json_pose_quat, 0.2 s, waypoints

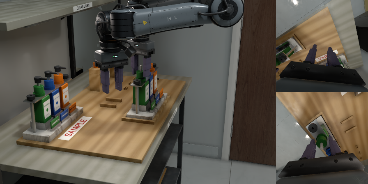R 238 41 188, 0 0 -100, 93 -37 0, 44. L 262 273 201, 0 0 -100, 62 79 0, 37. Base. Camera -142 1289 580, 28 -90 -34, -95 -30 0
{"right": {"position": [0.238, 0.041, 0.188], "rotation": [0.001, 0.827, 0.562, -0.001], "gripper": 0.044}, "left": {"position": [0.262, 0.273, 0.201], "rotation": [0.001, -0.327, -0.945, 0.000], "gripper": 0.037}, "base": [0.000, 0.000, 0.000]}

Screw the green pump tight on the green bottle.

{"right": {"gripper": 0.026}}
